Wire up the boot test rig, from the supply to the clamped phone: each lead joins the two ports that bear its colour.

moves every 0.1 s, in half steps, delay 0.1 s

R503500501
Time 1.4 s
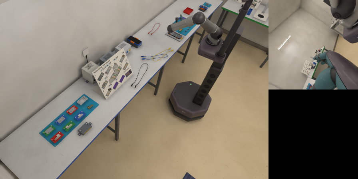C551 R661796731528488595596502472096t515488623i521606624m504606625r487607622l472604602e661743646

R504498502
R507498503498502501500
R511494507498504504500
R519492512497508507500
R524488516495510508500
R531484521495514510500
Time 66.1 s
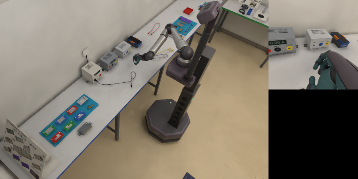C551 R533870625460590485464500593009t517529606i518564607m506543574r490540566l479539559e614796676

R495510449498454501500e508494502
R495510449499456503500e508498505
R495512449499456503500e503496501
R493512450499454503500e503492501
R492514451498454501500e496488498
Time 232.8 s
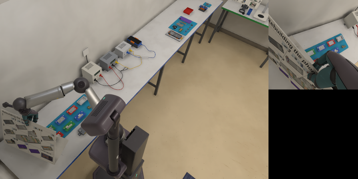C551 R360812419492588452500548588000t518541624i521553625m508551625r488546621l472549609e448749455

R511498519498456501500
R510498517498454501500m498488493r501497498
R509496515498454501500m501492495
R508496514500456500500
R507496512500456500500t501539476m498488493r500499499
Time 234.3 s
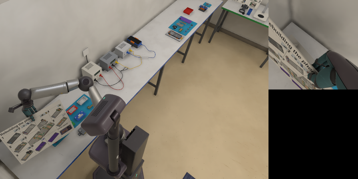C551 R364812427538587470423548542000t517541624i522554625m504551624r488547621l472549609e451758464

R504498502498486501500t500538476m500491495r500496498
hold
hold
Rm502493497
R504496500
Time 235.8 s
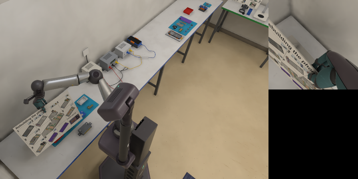C551 R381812447539588472421548537000t517541624i522554625m503550624r487547621l472549609e468759485

B497445500
B497441500
B496438501
B496435501
B496433500
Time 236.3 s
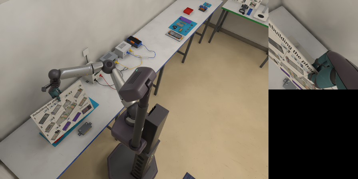C551 R402812473539587472421548537000t517541624i522554625m503550624r487547621l472549609e488759511

B495431500
Rt498538477i497475487m502492497 B495429500
B495427500
B496426500
B496426501
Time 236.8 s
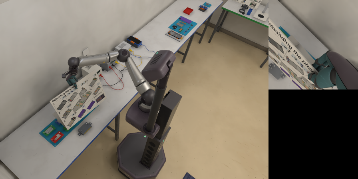C551 R426812504539588472420548537000t516541624i521554625m504550625r487547621l472549609e513759541

B496427501
B495428500
B495429500
B495430500
B496432500
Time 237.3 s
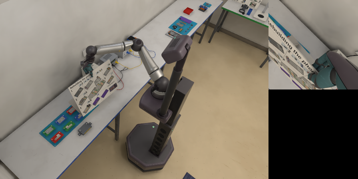C551 R451812534539587472420548537000t516541624i521554625m504551625r487546621l472549609e537759572

B496435500
B496438500
Rt497538476i498474486m501491495 B496441500
B497445500
B497449501
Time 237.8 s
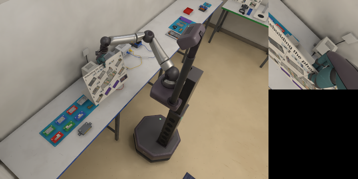C551 R472812560539588472420548537000t516541624i521554625m505551625r487546621l472549609e558759598

B497454501
B497458500
B498463500
B498469500
B498474500
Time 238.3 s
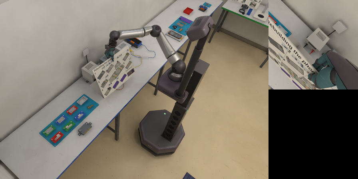C551 R486812578539587472420548537000t516541624i521554625m505551625r488546621l472549609e572759615

B499480500
B499485500
B500491500
hold
hold
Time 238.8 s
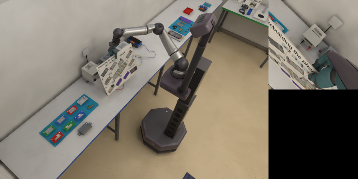C551 R490812583539587472420548537000t516541624i521554625m505551625r488546621l472549609e576759621

hold
hold
hold
R502498503
R497502511498498497500
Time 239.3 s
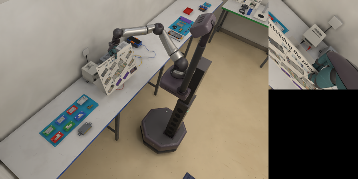C551 R490812583540587472420548537000t516541624i521554625m505551625r487546621l472549609e576759621

R493508519495496496500
R490522522491494494500
R489536521490494492500
R489550516490492487500
R487560513490492487500
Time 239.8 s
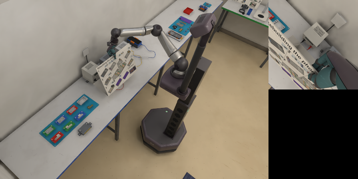C551 R487818587546583469422554531000t516541624i521554625m505551625r488546621l472549609e572765621

R488562512492494491500t496538477r501497499
R488560512495496496500
R492552510
R494544509
R495536508
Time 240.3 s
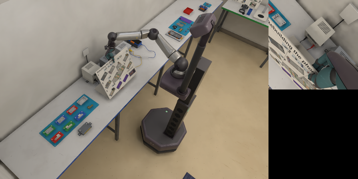C551 R484832589550580467423558526000t516541624i520554625m505551625r488546621l472549609e568774621

R497526507
R498520504
R499516503
hold
hold
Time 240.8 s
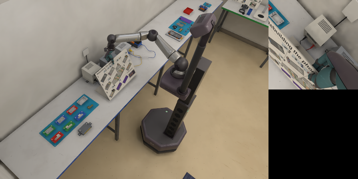C551 R483836590550580468423558526000t515540624i520553625m505550625r488546621l472549609e567776620

hold
R499498498
R495496496
R491498494
R490502492t498530484i499480490m500493496r500499499
R494504494t498511496i500493497m500498499r500499500
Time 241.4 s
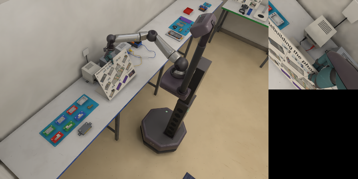C551 R482836589550580468423558526000t515540624i520553625m505550624r488546621l472549609e565777619

Rt500499500i500501500m500501500r500501500l500501500
Rt500498499i500504500m500504500r500504500l500504500
Rt501497499i500506500m500506500r500506500l500506500
Rt501492500i500510500m500512501r500513500l500513500
Rt500491500m500510501r500510500
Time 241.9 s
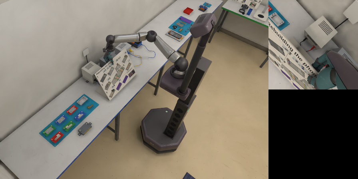C551 R481837589550580467423558526011t516532624i520560625m505557624r488553621l472557609e565777619

Rt500493500r500511501
Rm499503500r500507501l501505500
hold
R501496502t499494499i501506500m500507500r500508500l500509500
R496484505501502502500t499493499i501507500m500507500r500508500l500508500
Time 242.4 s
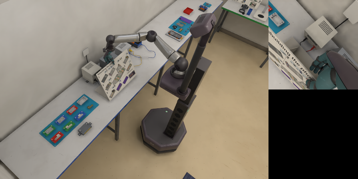C551 R481837589550580467423558526028t515523624i521566625m504566625r488566622l473568610e565777619

R491468508503504505500i500505500
R485450514507506508500t500498500
R481438519508508509500t500502501
R476432522508510509500t500504501
R476432522508510509500
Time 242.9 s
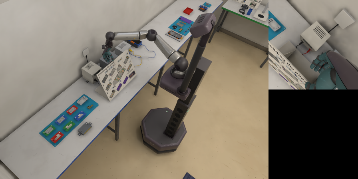C551 R476827592544584469422553533036t515520624i521571625m504571625r488572622l473574609e564772616

R478438518510508508500t500503500
R483448515509506506500
R492468510
R499484505502502503500
hold
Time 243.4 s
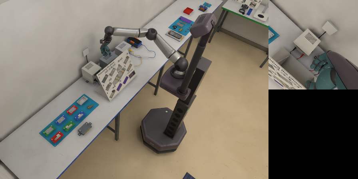C551 R472817595539587471421548539034t515522624i521571625m504571625r488572622l473574609e563767613

hold
hold
hold
hold
hold
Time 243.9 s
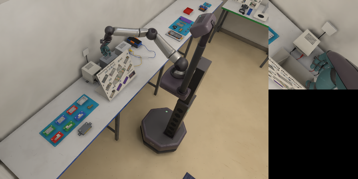C551 R472817595538588471421547539034t515522624i521571625m504571625r488572622l473574609e564767613

hold
hold
hold
hold
hold
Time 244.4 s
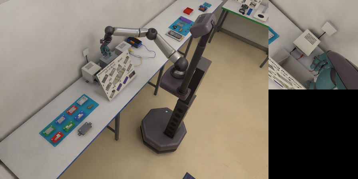C551 R472817595539588471421547539034t515522624i521571625m504571625r488572622l473574609e564767613

done
